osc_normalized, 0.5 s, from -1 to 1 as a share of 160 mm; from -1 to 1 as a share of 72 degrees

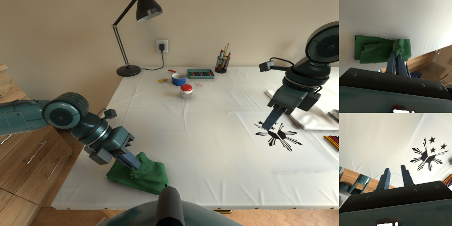R 383 -290 884, 1 2 -100, 64 -77 -1, 30. L 296 99 805, -11 -50 -86, -15 -84 52, 5. Base. Head 0 41. Camera 113 0 1156, 75 0 -66, 0 -100 0

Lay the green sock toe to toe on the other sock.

[0.000, 0.000, 0.000, 0.000, 0.000, 0.000, 0.45, -0.024, 0.099, -0.132, -0.046, -0.007, -0.058, 1.00, 0.000, 0.000, 0.000, 0.000, 0.000]
